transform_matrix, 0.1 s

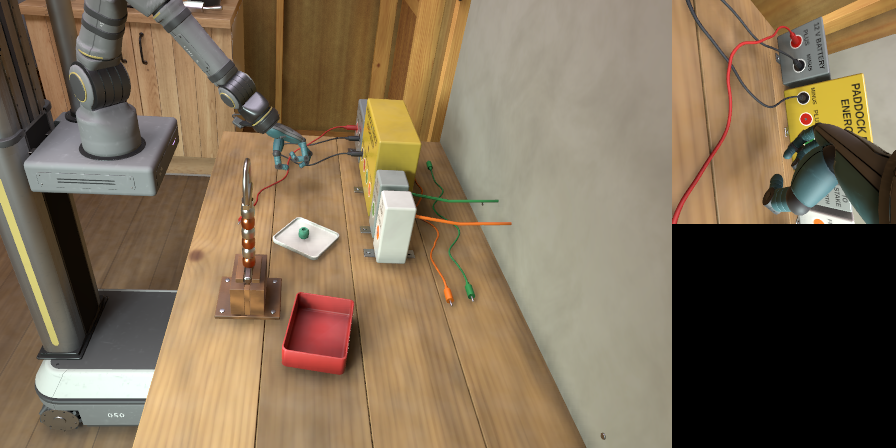R 497 -108 58, 18 -44 -88, 93 37 0, 14, tips 14 21 90, 14 58 92, 5 37 62. Base. Camera 487 -1123 644, 9 81 -58, 100 -6 8
matrix: -0.328 0.927 0.180 0.497 0.814 0.374 -0.445 -0.108 -0.480 0.001 -0.877 0.058; gripper: 0.014; thumb: 0.014 0.021 0.090; index: 0.014 0.058 0.092; middle: 0.005 0.037 0.062
base: 0.000 0.000 0.000

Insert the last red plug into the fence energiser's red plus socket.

matrix: -0.030 0.999 0.016 0.448 0.870 0.034 -0.492 -0.173 -0.492 0.000 -0.871 0.051; thumb: 0.014 0.020 0.090; index: 0.013 0.058 0.092
